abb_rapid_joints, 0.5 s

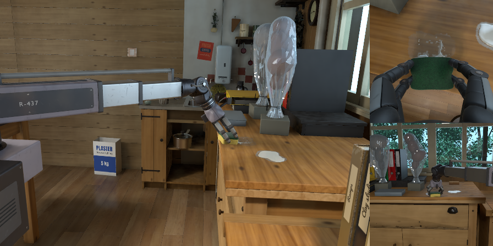R joints 46 125 157 -19 -60 125, 612 -685 30, 14 -56 -82, -97 -24 0, 69, tips 18 -42 146, 18 43 147, -18 43 146, -18 -41 146. Torso joints 812. Camera -643 -578 376, 97 6 -23, 7 -100 2
MoveAbsJ [46.0,124.6,156.5,-19.4,-60.1,125.3], vmax, fine, tool0;
g_MoveTo 69.3;
Set_thumb [18.4,-42.3,146.3];
Set_index [18.4,43.0,146.8];
Set_middle [-18.4,42.5,146.0];
Set_ring [-18.4,-41.1,146.4];
Set_torso [811.9];

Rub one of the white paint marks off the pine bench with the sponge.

MoveAbsJ [47.6,144.1,175.6,-18.3,-59.9,123.5], vmax, fine, tool0;
g_MoveTo 68.0;
Set_thumb [18.4,-41.5,147.3];
Set_index [18.4,42.5,147.2];
Set_middle [-18.4,35.0,146.9];
Set_ring [-18.4,-35.0,146.7];
Set_torso [813.2];
